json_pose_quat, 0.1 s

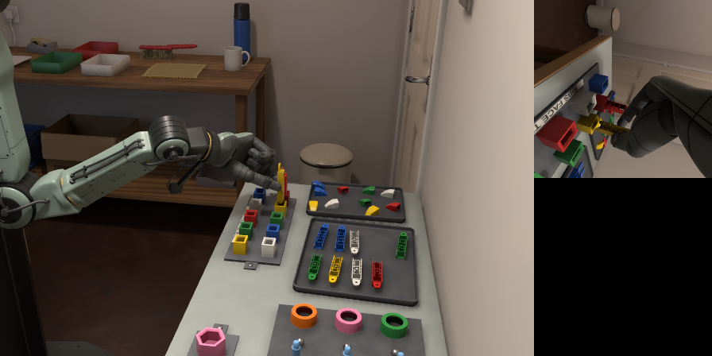R 500 342 88, 82 29 -50, -33 94 0, 4, tips 21 39 149, 21 71 151, 8 54 76, -13 51 67. Base. Camera 1019 -648 617, -43 80 -42, 88 48 1
{"arm": {"position": [0.500, 0.342, 0.088], "rotation": [0.493, -0.146, 0.854, 0.084], "gripper": 0.004, "thumb": [0.021, 0.039, 0.149], "index": [0.021, 0.071, 0.151], "middle": [0.008, 0.054, 0.076], "ring": [-0.013, 0.051, 0.067]}, "base": [0.000, 0.000, 0.000]}

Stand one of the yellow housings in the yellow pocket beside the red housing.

{"arm": {"position": [0.499, 0.344, 0.088], "rotation": [0.493, -0.145, 0.854, 0.084], "gripper": 0.000, "thumb": [0.022, 0.049, 0.146], "index": [0.022, 0.062, 0.148], "middle": [0.008, 0.054, 0.075]}}
